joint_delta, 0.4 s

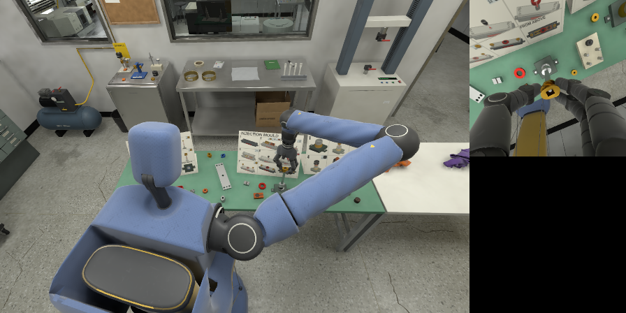R joints 123 51 -129 121 -73 12 -98, 634 -351 1012, -4 -5 -100, -31 -95 6, 24, tips 0 -23 176, 15 22 178, -15 24 178. Torso joints 720. Base. Camera -201 -302 2012, 64 19 -74, 25 -97 -3

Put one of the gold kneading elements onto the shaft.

R451481485438518555460485t500506498i500495499m500493498 B500500500
